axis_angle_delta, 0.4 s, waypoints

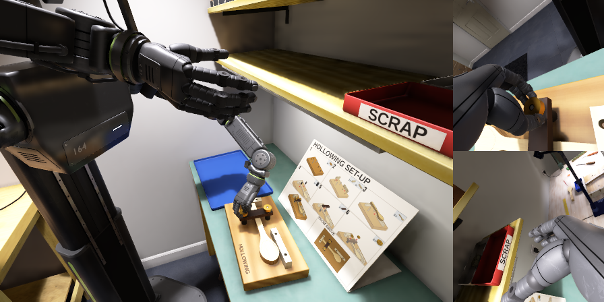R 516 -80 645, 74 65 -16, 59 -75 -30, 81, tips 13 -10 103, 18 89 104, 3 90 105, -11 90 102, -24 88 86. L 417 208 100, 2 -1 -100, 50 87 0, 21, tips 15 -24 104, 20 -57 105, 6 -57 105, -8 -35 47, -18 -35 43. Base. Camera 619 -371 703, -34 80 -49, 93 35 -8

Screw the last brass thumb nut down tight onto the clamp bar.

right position: -0.1 0.0 0.0; rotation: 0.44 -0.88 0.17 0.1
left position: -0.2 -0.1 0.1; rotation: 0.00 0.02 -1.00 20.8; gripper: 0.6; thumb: 0.2 -2.6 -1.0; index: -0.2 1.1 -0.3; middle: -0.1 1.3 -0.5; ring: 0.0 0.1 0.0; little: 0.0 0.0 0.0
base: 0.0 0.0 0.0
